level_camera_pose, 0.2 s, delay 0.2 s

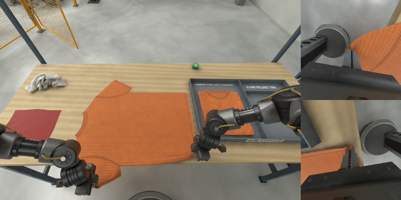R 237 776 249, 0 100 0, 1 0 -100, 4. L -265 777 116, 0 100 -1, -1 1 100, 3. Base. Head 0 52. Camera 804, 0 79 62, 100 0 0
R559694312500600500501500400004 L434694279500600499499501600003 B500500500 E500500

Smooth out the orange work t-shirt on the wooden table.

R559694312500600500501500400000 L434693279500600499499501600000
